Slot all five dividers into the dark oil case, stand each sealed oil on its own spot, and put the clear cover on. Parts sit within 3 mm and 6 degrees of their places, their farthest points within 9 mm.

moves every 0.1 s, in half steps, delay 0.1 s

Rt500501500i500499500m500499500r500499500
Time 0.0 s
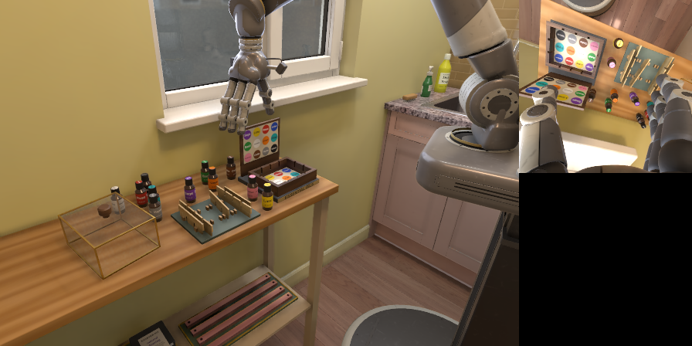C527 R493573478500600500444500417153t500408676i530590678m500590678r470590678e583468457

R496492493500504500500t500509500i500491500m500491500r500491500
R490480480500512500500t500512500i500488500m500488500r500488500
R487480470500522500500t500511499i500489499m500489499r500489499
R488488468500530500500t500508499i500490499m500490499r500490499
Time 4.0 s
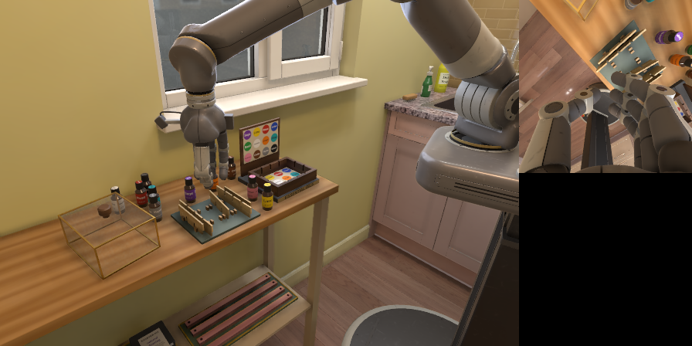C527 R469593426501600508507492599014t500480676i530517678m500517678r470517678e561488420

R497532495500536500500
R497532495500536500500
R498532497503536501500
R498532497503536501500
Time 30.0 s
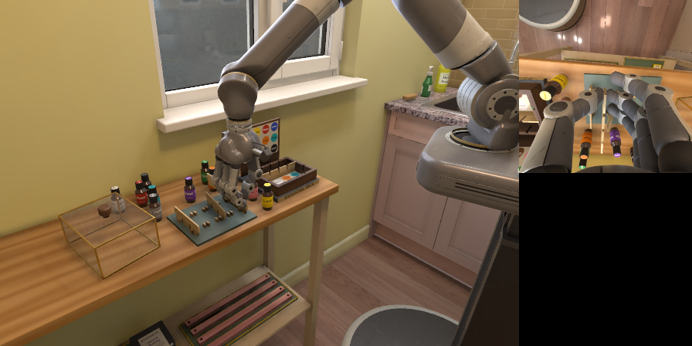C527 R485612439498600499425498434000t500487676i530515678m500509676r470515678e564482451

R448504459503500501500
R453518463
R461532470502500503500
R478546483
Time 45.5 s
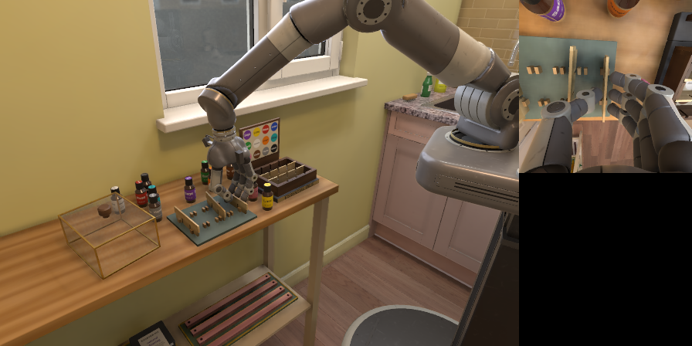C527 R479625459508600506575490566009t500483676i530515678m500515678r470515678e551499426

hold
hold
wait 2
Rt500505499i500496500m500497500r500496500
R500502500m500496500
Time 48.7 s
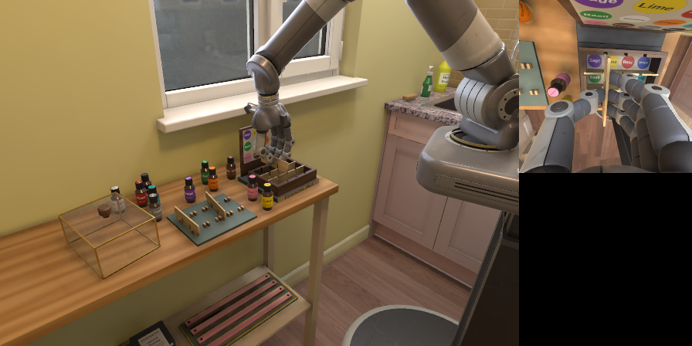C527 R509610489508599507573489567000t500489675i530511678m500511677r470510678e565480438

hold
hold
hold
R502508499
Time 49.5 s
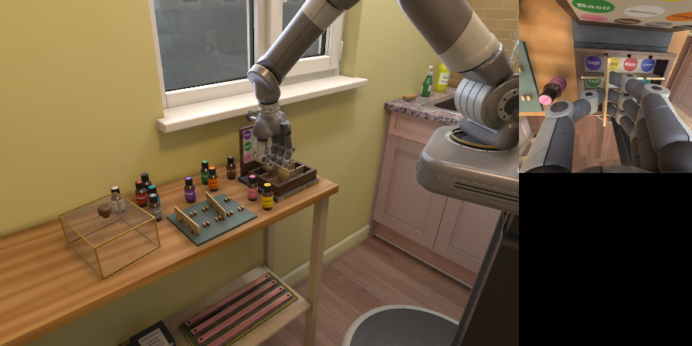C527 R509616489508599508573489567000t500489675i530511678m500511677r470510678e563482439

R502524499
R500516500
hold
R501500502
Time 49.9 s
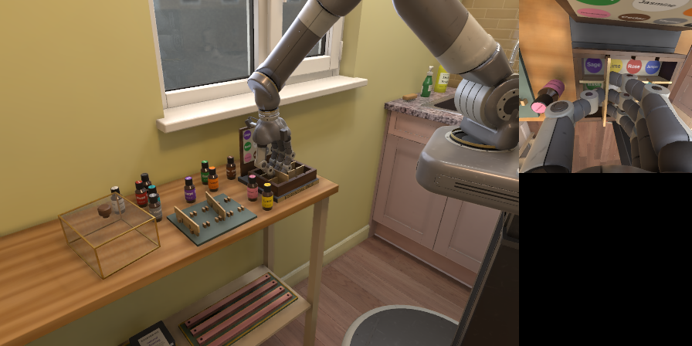C527 R509620489508599507573489567000t500489675i530511678m500511677r470510678e561485439

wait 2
Rt500512495i500492497m500494498r500492497
Rt500504498i500497499m500498499r500497499
Rt500499500i500501500m500501500r500501500
Rt500498500i500502500m500502500r500502500
Rt500497500i500503500m500503500r500504500
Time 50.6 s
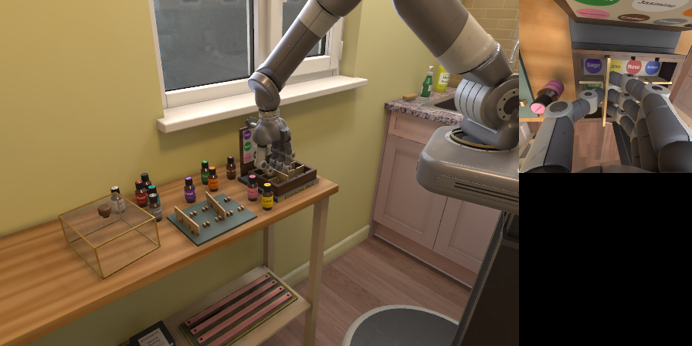C527 R509620490508599508573489567001t500487675i530511678m500511677r470511678e561484439

Rt500496500i500504500m500504500r500504500
Rt500494500i500504500m500504500r500505500
hold
Rt500497500i500502500
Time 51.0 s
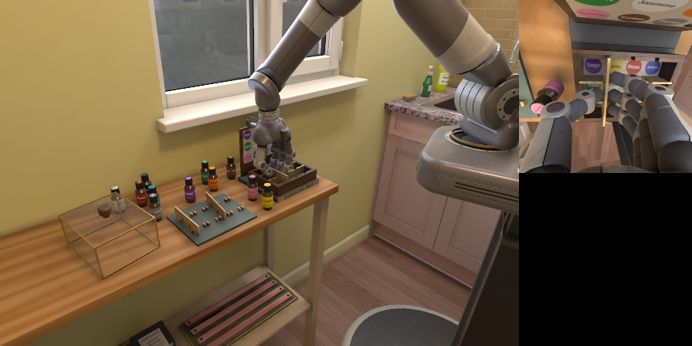C527 R509620490508599508573489567010t500482676i530516678m500516677r470516678e561484439

hold
R500498500498500501500m500501500
R500484500496500505500
R503470501493502509500
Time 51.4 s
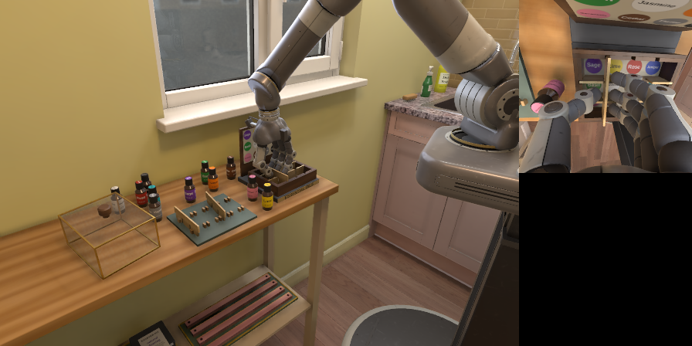C527 R509620490508599507573489567013t500481676i530517678m500517677r470517678e561484440

R503466501488502512500
R500472500487500513500
R498484501492500510500
hold
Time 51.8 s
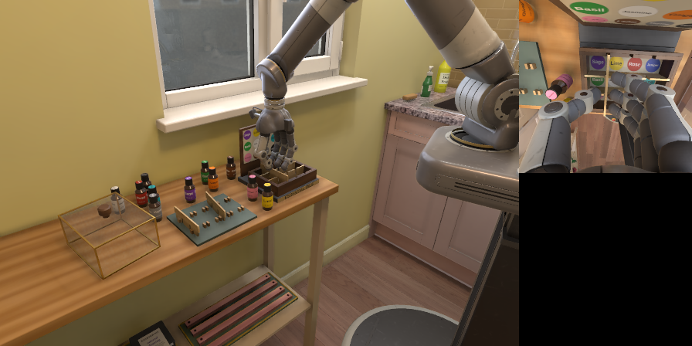C527 R509614489500600500574500567014t500481676i530517678m500517677r470517678e567478444

hold
hold
R493502492497500502500
R487502487494500506500
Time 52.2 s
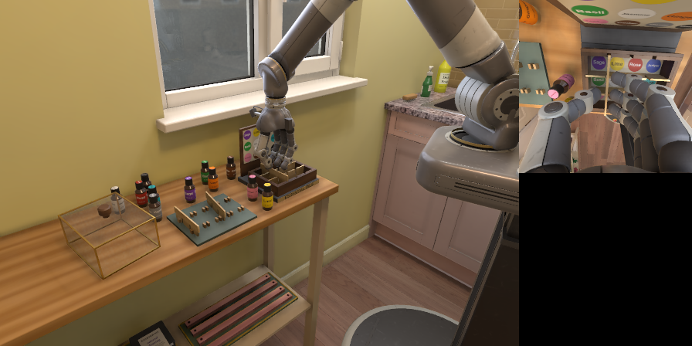C527 R509613489498600498574503567014t500481676i530517678m500517677r470517678e568477445

R489508490
R496516498
R500520500
R500520500
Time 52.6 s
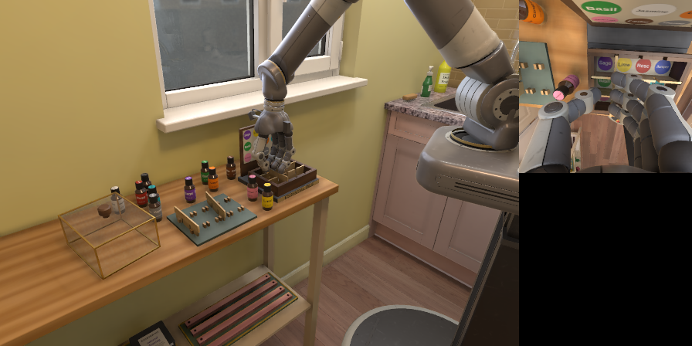C527 R507615487496600496574506567014t500481676i530517678m500517677r470517677e567478446

R502520499m500500501r500501501
R502518499i500501501
R501512502
Ri500502501r500502501
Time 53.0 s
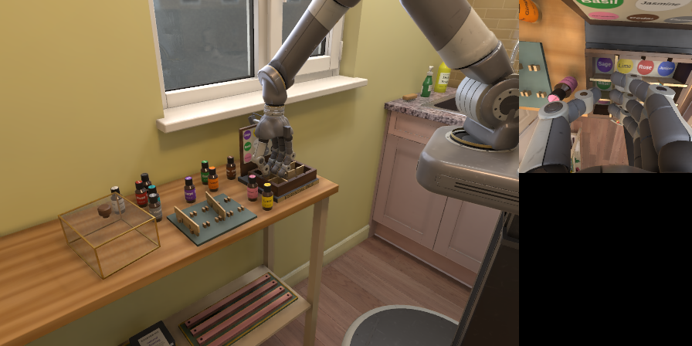C527 R507618487496600496574506567013t500481676i530516678m500516678r470516677e566480447

R500508500i500503501m500502501r500503501
hold
R500506500i500504501r500504501
R499488498m500503501r500504502
R493468492499502498500i500504501r500504502
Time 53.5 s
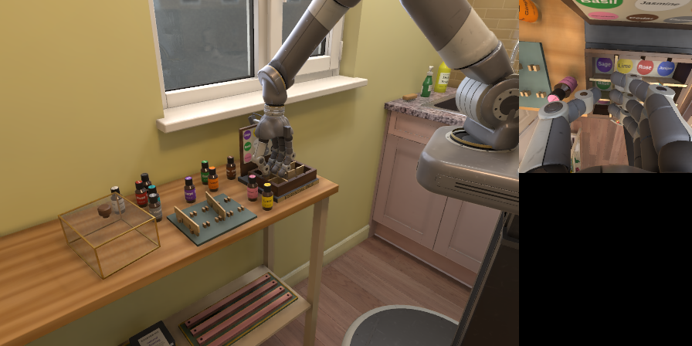C527 R507618487496600496574505567013t500481676i530517678m500517678r470517678e565480447

R472450477502504496500i500501500m500501500r500501500
R451448457504506495500i500499500m500499500r500498499
R432462440506508494500
R422480432506508494500
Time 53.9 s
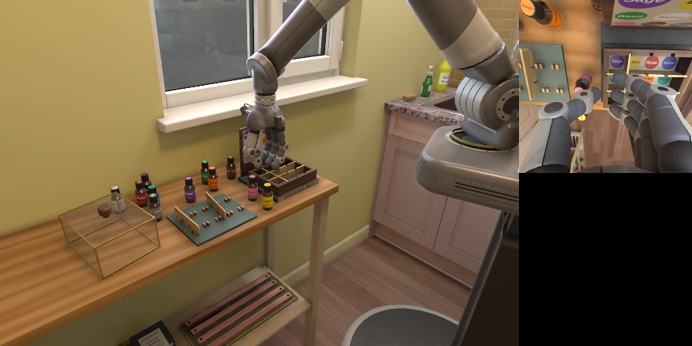C527 R501609482498600498576503565015t500481676i530519678m500518678r470519678e567478441

R420494429506508494500i500499500
R421500430504508495500
R421508430504508495500
R422516432504508495500
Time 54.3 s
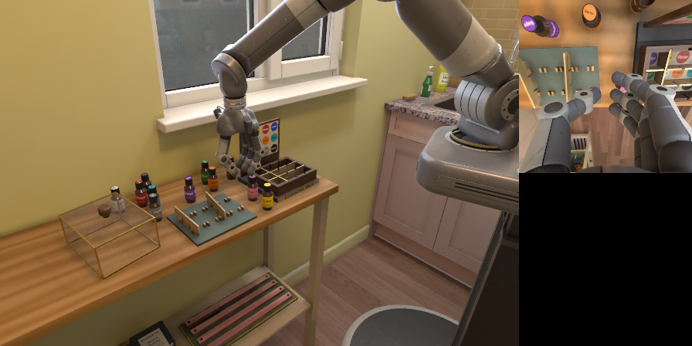C527 R484607467503600502580497559014t500481676i530518678m500517678r470518678e559487431

R431532439503508493500
R445546451504508495500
R468550473
R487540489500502500500
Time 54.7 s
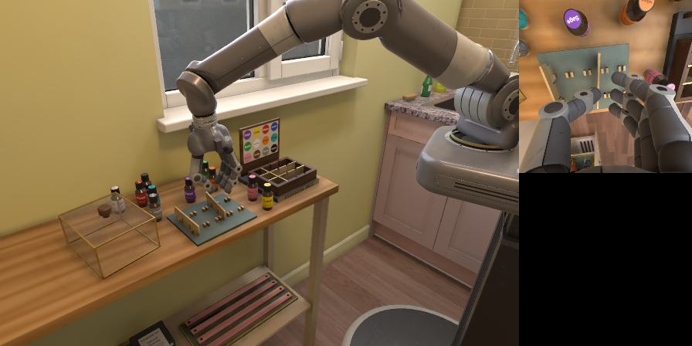C527 R469613454508600505584490554014t500481676i530518678m500517678r470518678e549502424

R497520499
hold
hold
hold
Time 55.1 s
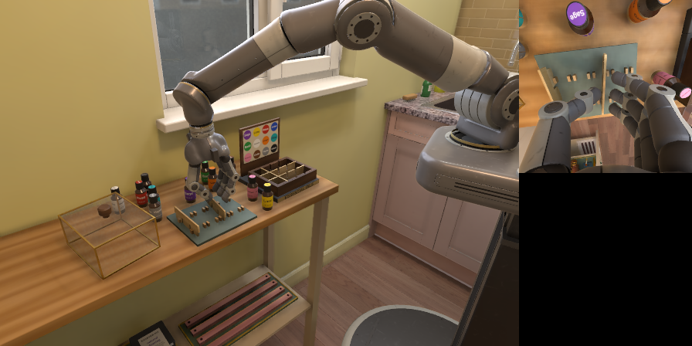C527 R467619452509599505584490553014t500480676i530518678m500517678r470518678e547507424

hold
R500514500
R500528500
R500534500
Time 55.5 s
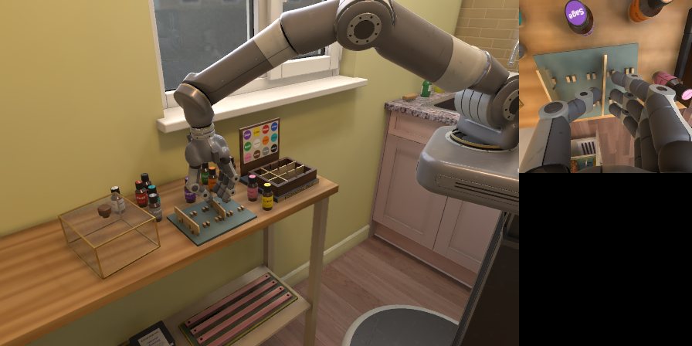C527 R467621452508600505584490553014t500480676i530518678m500517678r470518678e546507424

R500530500
R500516500
hold
hold
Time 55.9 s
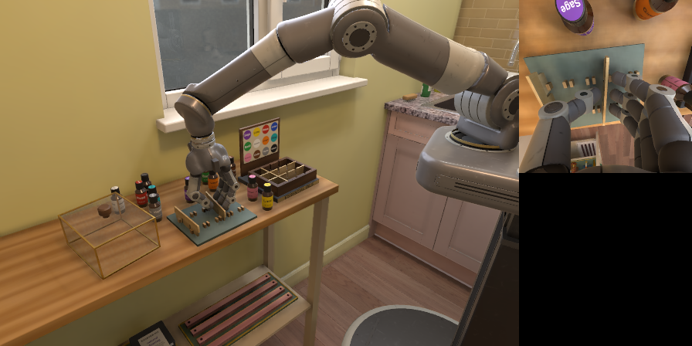C527 R467626452508600505584490553014t500480676i530518678m500517678r470518678e545510424

Rt500504500i500495500m500495500r500496500
R500502500r500495500
Rt500504500i500494500m500495500r500495500
Rt500504500i500494500m500494500r500495500
Rt500504500i500494500m500495500r500495500
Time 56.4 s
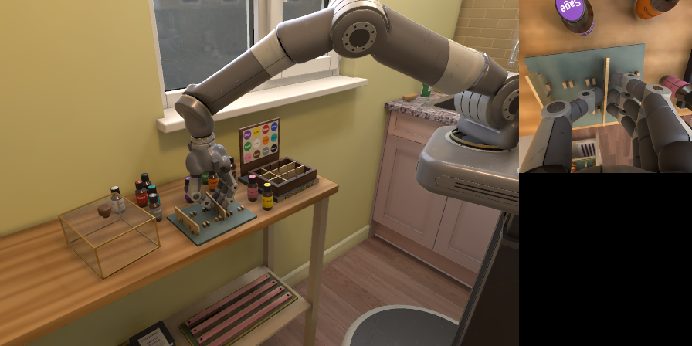C527 R467626452508600505584490553005t500484676i530512678m500513678r470513678e545511424

Rt500504501m500495500r500495500
Rt500503499i500498499m500498499r500498499
Rt500510495i500495497m500495497r500496497
R501498502t500517491i500492495m500492495r500492495
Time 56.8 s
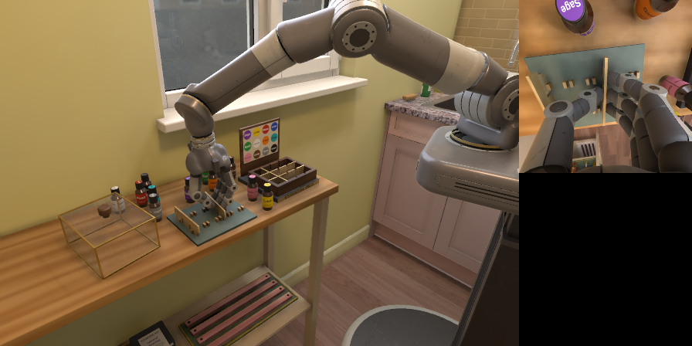C527 R467626452508600505584490553001t500486676i530509679m500510679r470510678e545511424

R501480502t500518491i500491496m500490496r500491496
R503456501i500490496m500490496
R510430506500498500500r500491497
R519416517500496500500
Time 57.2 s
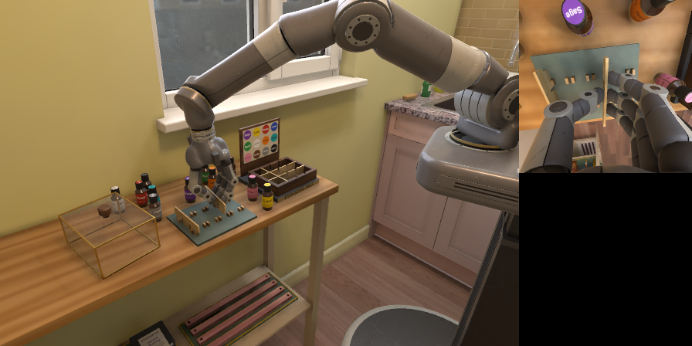C527 R468620453508600505584490553000t500488675i530508678m500509678r470510677e546508424

R538420536500496500500
R557434552500494500500
R570452563499494498500
R576468569499494498500
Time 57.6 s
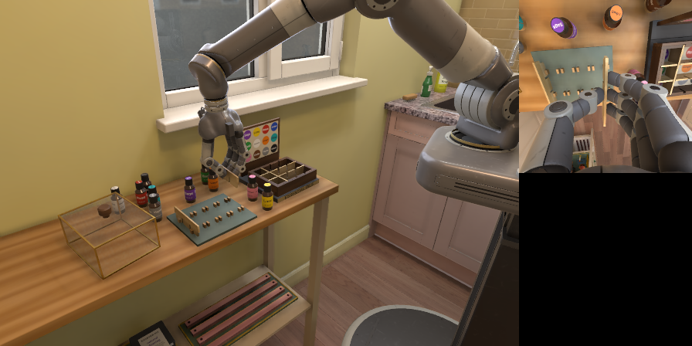C527 R475605460507600506582491556000t500487675i530508678m500509678r470510678e555493426

R578484572500494500500
R580494571500494500500
R580498571499494498500
R580500571499494498500
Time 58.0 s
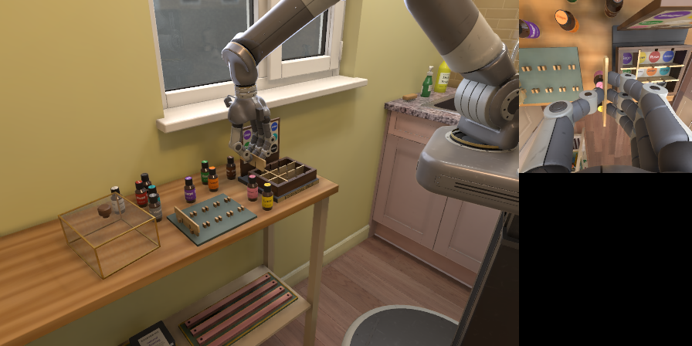C527 R495600477506600505579492561000t500487675i530508678m500509678r470510678e564482432

R579508570502496499500
R575518567502496499500
R563534556499494498500
R547546544
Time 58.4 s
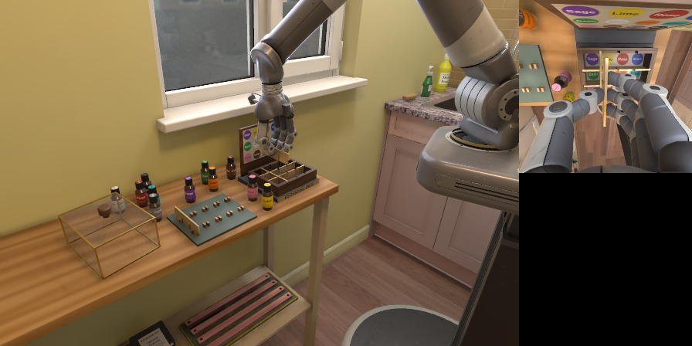C527 R512603492506600505577492564000t500487675i530508678m500509678r470510678e570476439

R526546524500498500500
R510536508
R503520501
hold
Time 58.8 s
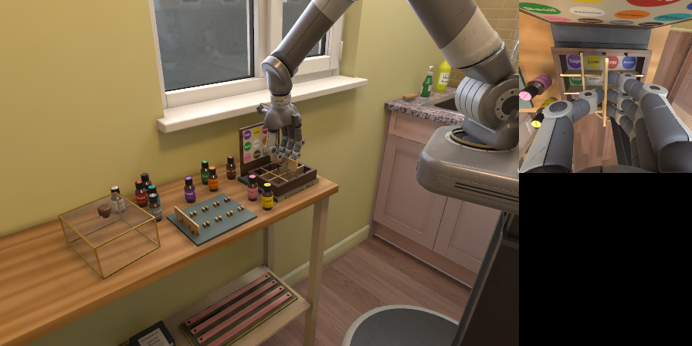C527 R517612496506600505575492565000t500487675i530508678m500509678r470510678e568477444

hold
hold
hold
R498508501503500498500
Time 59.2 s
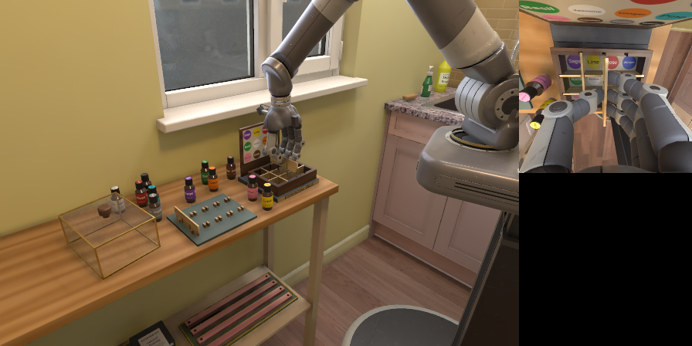C527 R517612496506600505575492565000t500487675i530508678m500509678r470510678e568478444

R497518499504500495500
R499524498
R500524500502500499500
R503524501
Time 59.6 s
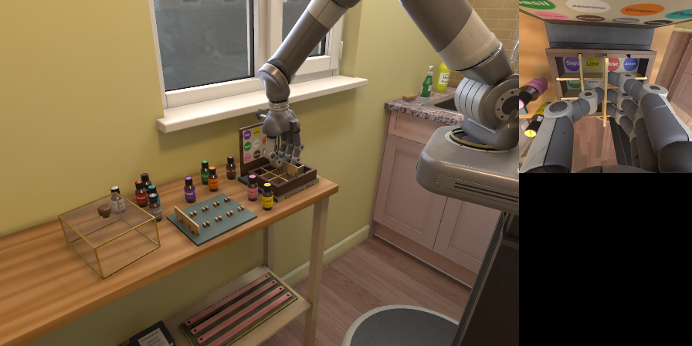C527 R517616496509599507575489565000t500487675i530508678m500509678r470510678e565480443

R502524499
R500516500
hold
hold
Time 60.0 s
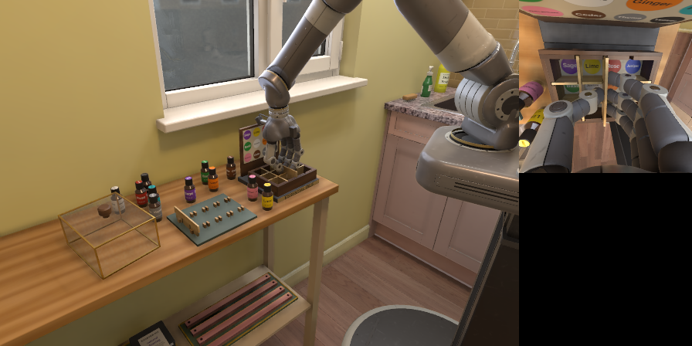C527 R517620496509599507575489565000t500487675i530508678m500509678r470510678e563482443

Rt500513494i500493497m500493497r500493497
Rt500504498i500498499m500497499r500497499
Rt500499500i500501500m500501500r500501500
Rt500498500i500502500m500502500r500502500
Rt500497500i500503500m500503500r500504500
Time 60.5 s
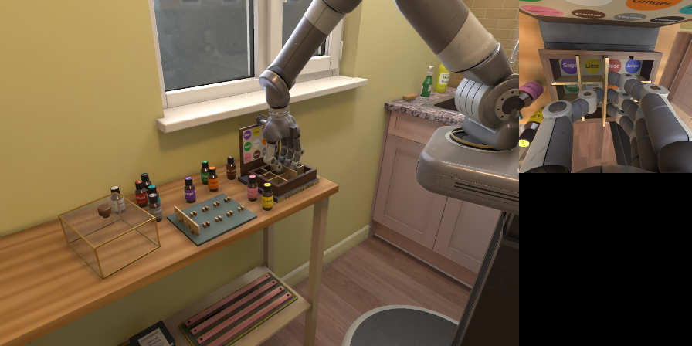C527 R517620496509599507575489565000t500486675i530509678m500510678r470510678e563482443

Rt500496500i500504500m500504500r500505500
Rt500494500i500507500m500506500r500505500
Rt500497500r500504500
hold
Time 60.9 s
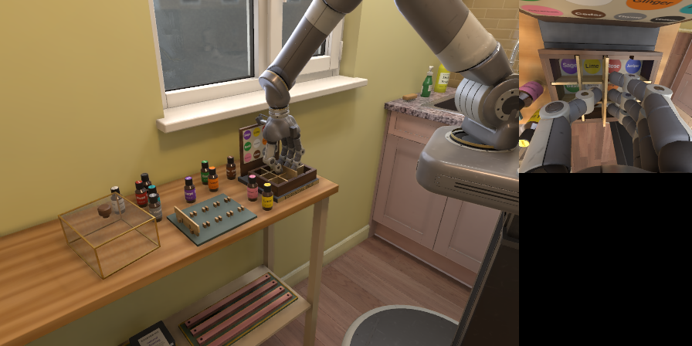C527 R517620496509599507575489565011t500481675i530515678m500515678r470516678e562482443

hold
R500498500498500501500
R500484500496500505500
R501470502493500509500
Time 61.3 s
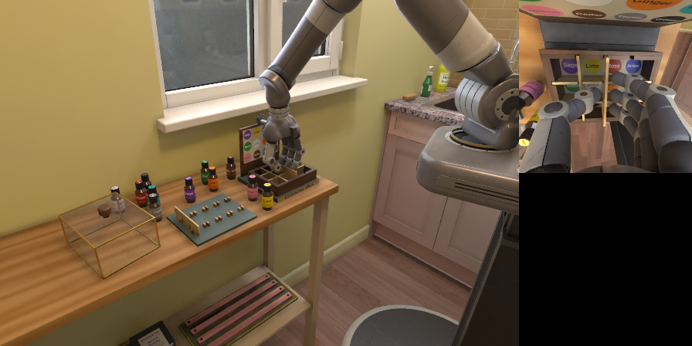C527 R517620496508599507575489565013t500481675i530518678m500517678r470517678e563482443

R503466501489498513500
R500470500488496514500
R500482500492498510500
hold
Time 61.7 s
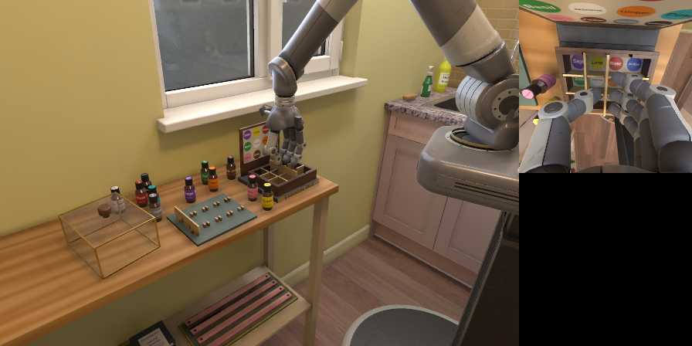C527 R517613496498600499575502566013t500481675i530518678m500517678r470517678e570476448

hold
hold
R491502493497500502500
R485504486495500503500
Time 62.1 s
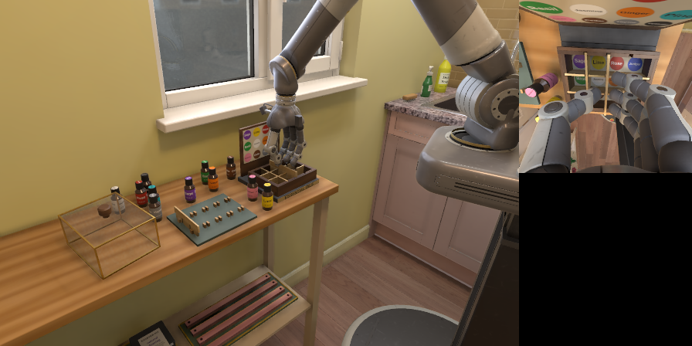C527 R517613496498600499575502566013t500481675i530518678m500517678r470517678e571475449

R489510490497500502500
R496514498
R500518500
R499522498
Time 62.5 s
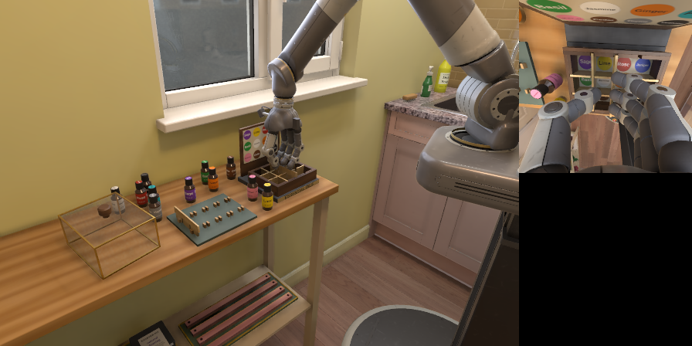C527 R514615494496600496575505566013t500481675i530517678m500517678r470517678e570476450

R501522497m500501500
R502520499
R503512501r500501501
Ri500501501m500502501
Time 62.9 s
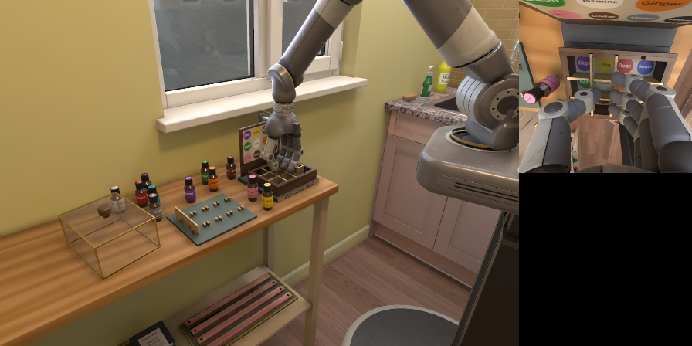C527 R514618494496600496575505566013t500481675i530517677m500516677r470517677e568478451

R500508500
hold
R500504500i500502502m500503502
R499488498r500503502
R495464496
R479440480m500500499r500501500
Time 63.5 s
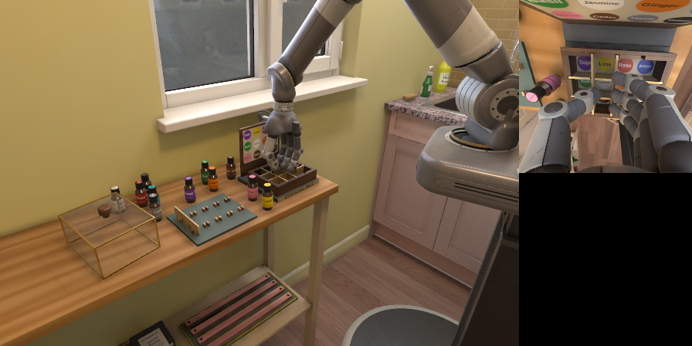C527 R514616494497600496575505566015t500481675i530518679m500519679r470518679e568478451

R459430459502500499500i500499499m500499499r500499499
R440444442504500495500
R426464430504500495500
R421482426504500495500
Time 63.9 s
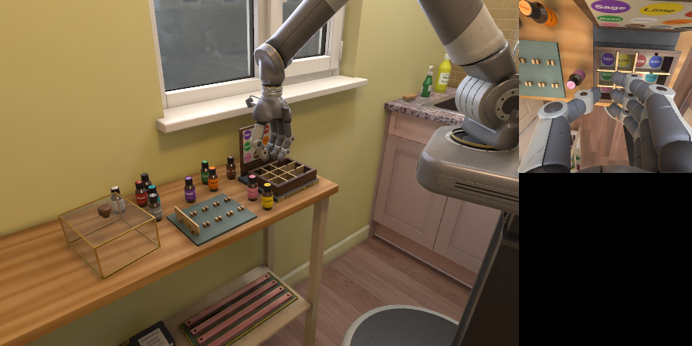C527 R504603484498600498575503566014t500481675i530517678m500518678r470518678e572474443

R423494425504500495500
R420498424502500496500
R419500422502500496500
R420500424503500498500
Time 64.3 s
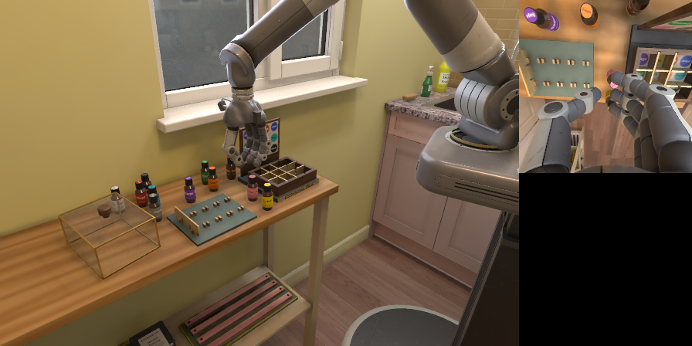C527 R486601467502600501575498566014t500481675i530517678m500518678r470518678e564481434

R420502424503500498500
R420504424503500498500
R421508426503500498500
R424518427503500498500
